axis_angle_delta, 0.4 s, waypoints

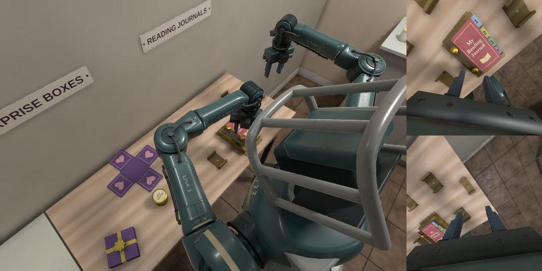R 478 -430 178, 0 -2 -100, -24 -97 2, 51. L 355 -151 110, 0 -1 -100, -75 -67 1, 41. Base. Camera 33 274 822, 46 -34 -82, -60 -80 -1

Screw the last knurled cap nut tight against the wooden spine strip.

right position: 0.0 0.0 0.0
left position: -1.5 5.6 5.0; rotation: 0.72 0.67 0.17 0.1; gripper: 5.0
